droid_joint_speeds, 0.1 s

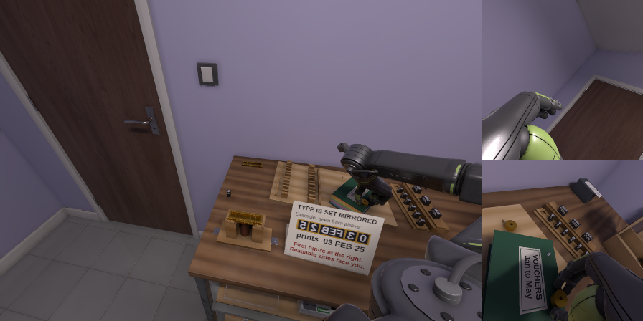R joints 71 100 -90 101 -122 92 -55, 244 -649 71, -1 0 -100, -49 -87 1, 24, tips 12 27 124, 24 67 125, 6 65 125, -10 40 59, -22 39 53. L joints 20 37 58 140 69 -71 78, 341 378 493, 75 -65 12, -57 -73 -38, 96, tips 15 12 123, 21 -106 124, 4 -106 125, -13 -107 122, -28 -104 102. Torso joints 439. Base. Head -33 36. Camera 94 -48 574, 68 -44 -59, -54 -84 0

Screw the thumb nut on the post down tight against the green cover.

[-0.24, 0.60, -0.04, 0.50, -0.47, -1.31, -1.33, 0.73, 0.000, 0.000, 0.000, 0.000, 0.000, 0.000, 0.000, 0.000, 0.000, 0.000, 0.000, 0.000, 0.000, 0.000, 0.000, 0.00, 0.00, 0.00, 0.00, 0.00, 0.00, 0.00, 0.00, 0.000, 0.000, 0.000, 0.000, 0.000, 0.000, 0.000, 0.000, 0.000, 0.000, 0.000, 0.000, 0.000, 0.000, 0.000, 0.000, 0.000, 0.000, 0.00, 0.00, 0.00]
